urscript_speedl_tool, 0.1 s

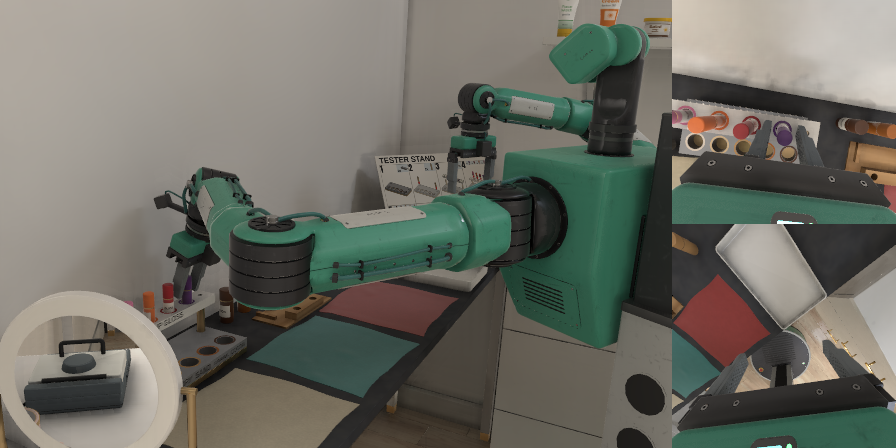R 336 301 1518, 0 100 0, 83 0 56, 110. L -269 433 1121, -31 94 16, 46 0 89, 36. Base. Camera 567, 1 26 97, 100 -3 0

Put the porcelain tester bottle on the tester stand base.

speedl(in_tool([0.000, 0.000, 0.000, 0.00, 0.00, 0.00]), a=5) # right
rq_move(0) # right
speedl(in_tool([-0.015, 0.005, -0.054, 0.04, 0.05, 0.02]), a=5) # left
rq_move(148) # left
set_base([0.000, 0.000, 0.00])
